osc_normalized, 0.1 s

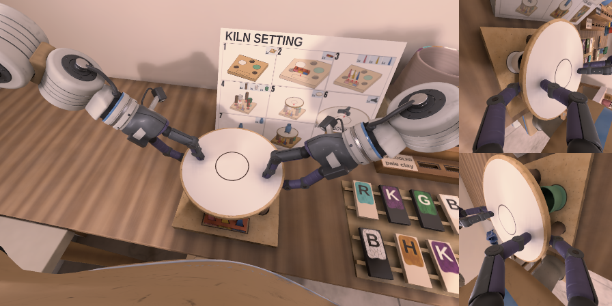R 289 -41 129, -9 66 -75, -10 -75 -65, 17, tips 0 -15 145, 0 18 147. L 309 133 126, 5 -65 -76, -10 -76 65, 18, tips 0 16 144, 0 -19 146. Base. Camera 97 14 479, 55 10 -83, 18 -98 0

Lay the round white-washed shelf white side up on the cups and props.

[0.001, -0.001, -0.023, 0.000, 0.000, 0.000, 0.97, 0.000, 0.000, 0.000, 0.000, 0.000, 0.000, 0.001, 0.000, -0.019, 0.000, 0.000, 0.000, 0.95, 0.000, 0.000, 0.000, 0.000, 0.000, 0.000, 0.000, 0.000, 0.000]
